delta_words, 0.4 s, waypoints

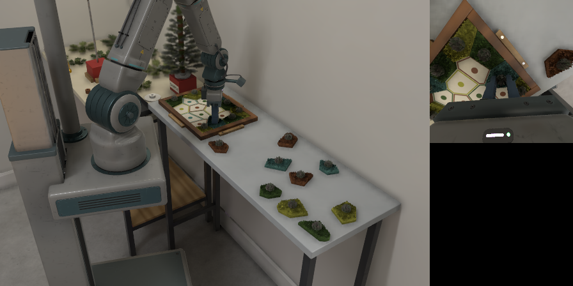R -4 808 1369, 0 100 0, -7 0 -100, 21. Camera 1621, 0 55 83, 100 1 0

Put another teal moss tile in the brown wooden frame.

R up 8 open 15
